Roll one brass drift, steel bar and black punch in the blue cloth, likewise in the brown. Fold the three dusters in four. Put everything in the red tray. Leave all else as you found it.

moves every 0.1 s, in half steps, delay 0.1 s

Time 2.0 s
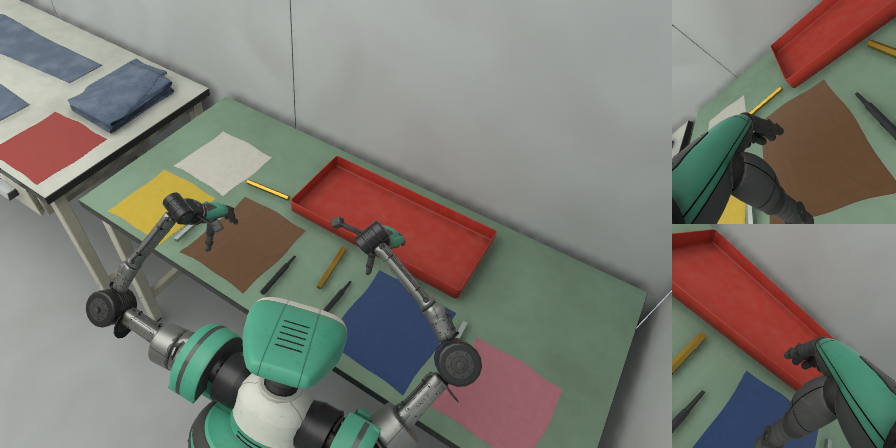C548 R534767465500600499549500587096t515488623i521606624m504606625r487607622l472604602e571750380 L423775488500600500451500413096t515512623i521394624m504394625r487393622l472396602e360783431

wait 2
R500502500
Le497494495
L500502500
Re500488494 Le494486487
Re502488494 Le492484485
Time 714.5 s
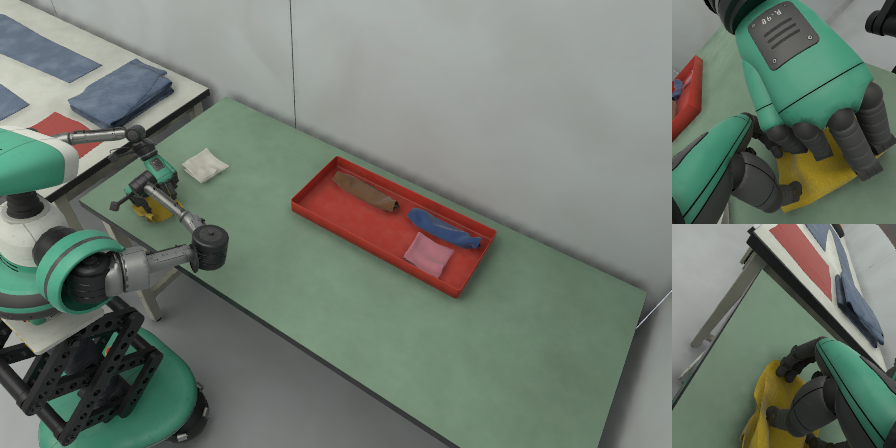C548 R345808542509599512426499567036t515521625i524572625m507572625r490540566l479539560e422759463 L360808558500600501426500568037t515479625i524427625m506427625r490460566l479461560e263759560

R500506500498500499500t501506500i500495500m500495500 Lt500495500i500504500m500504500
Rt501505500i500494500m500495500 Lt500495500i500504500m500504500
Rt501506500m500495500 Lt500495500i500504500m500504500
Rt501506500i500494500m500495500 Lt500495500i500504500m500504500
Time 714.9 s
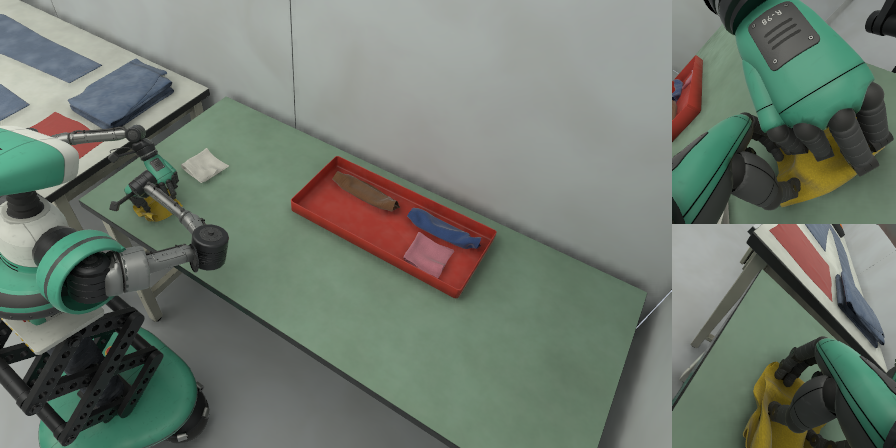C548 R345808542509599512426499567025t514526625i524567626m506565625r490540566l479539560e422759463 L360808558501600501426500568027t515474625i524432625m506432625r490460566l479461560e263759560

Rt500506500i500493500m500495500 Lt500495499i500504500m500504500
Rt500507500i500493500m500495500 Lt500495499i500504500m500504500
Rt500507499i500499499m500494500 Lt500495500i500504500m500504500
Rt501508499m500494500 Li500504500m500504500
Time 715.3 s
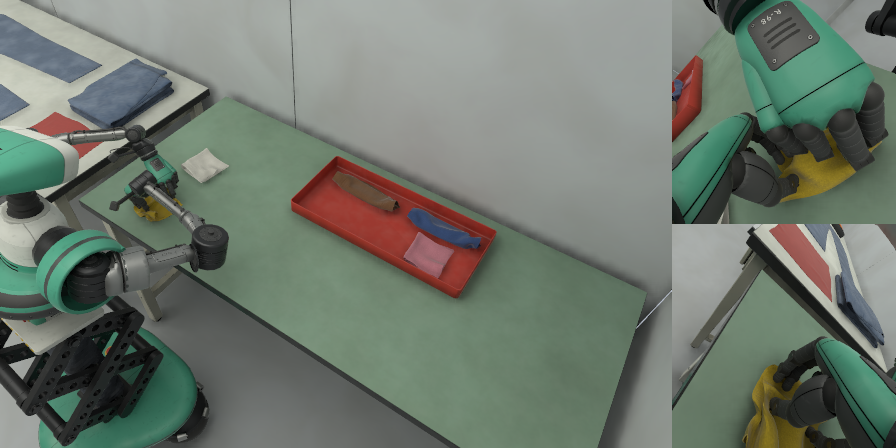C548 R345808542509599512426499567014t514532625i524562626m506559626r490540566l479539560e422759463 L360808558501600501426500568018t515469624i524436625m506437625r490460566l479461560e263759560

Rt501507499m500494499 Lt500496500i500505500m500504500
Rm500494500 Lt500495500i500505500m500504500
Rt501503499m500494499 Lt500494500i500505500m500505500
Rt501502499m500493499 Lt500494500i500506500m500505500
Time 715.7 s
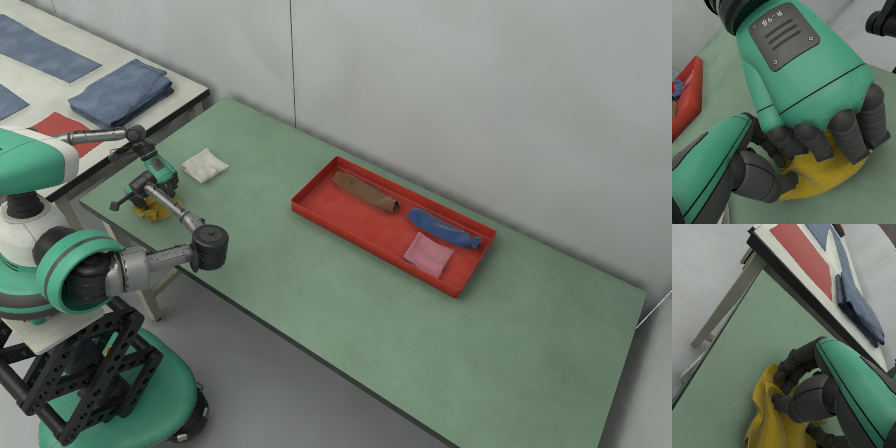C548 R345808542509599511426499567007t514536625i524564625m507553626r490540566l479539560e422759463 L360808558501600500426500568011t515466625i524440626m506442625r490460566l479461560e263759560

Rt502516494i499494498m499492495r500500498l500501499 Lt500493499i500506500m500505500
Rt504531487i498487496m498487491r500500497l500500498 L497508501t499492499i499507499m500506499
Rt506540479i498482494m497482488r500500497l501500497 Lt499496499i499508499m500507499
Rt505535480i498487495r500500497l501500497 Lt500494498i499504499m500503499
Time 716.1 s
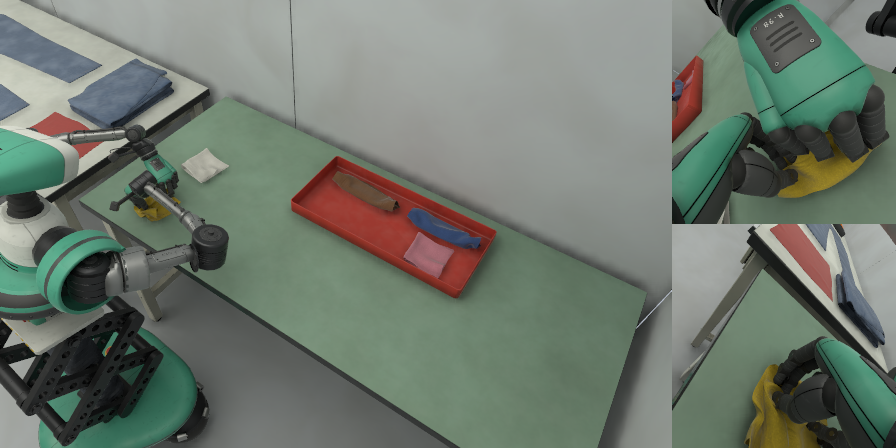C548 R345809542509599511426499567000t515541623i523558623m506551626r490540565l479539558e422759463 L360808558501600500426500568004t516464626i524445626m507445626r490460566l479461560e263759560

Rr500500497 Lt501478492i497510496m499509495r500500498l500500499
Rt504533481r500500497l500500498 Lt503464484i496516492m498516491r500500497l500500497
Rr500500497l500500498 Lt505456476i495518490m497520488r500500497l501500497
Rl500501498 Lr500500497
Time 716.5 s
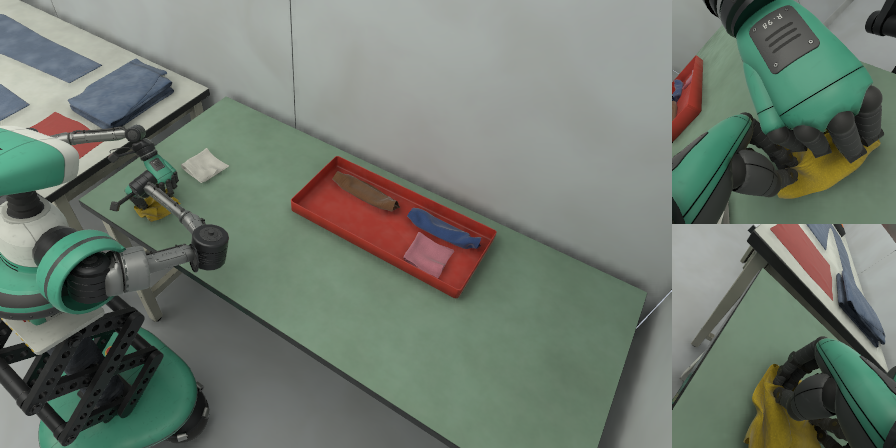C548 R346809542509599511426499567000t516544623i522556623m506551626r490540561l479539555e422759463 L360808558501600501426500568000t516463625i524451625m507447625r490460565l478461558e263759560

Rr500501497l500501498 Lt505456476i493516491r500500497l501499498
Rl500501498 Lm497519489r500500497l500500498
Lt505458477i494520490r500500497l500500498
Rr500501499l500501499 Lr500500497l500500498
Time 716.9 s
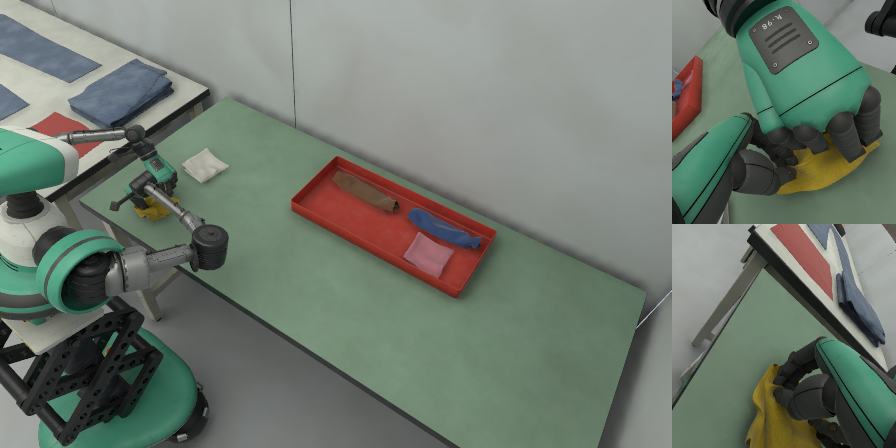C548 R345809542509599511426499567000t516544623i522556623m506551626r490541558l479540552e422759463 L360808558500600501426500568000t515460625i524448626m507448625r490460561l479460555e263759560

Rl500501499 Ll500499498
Rr500501499 Lr500499498l500499498
Rr499501499 Ll500499498
Rr499501499 Lr499499499
Rr500501499 Lr499499499l500499499
hold
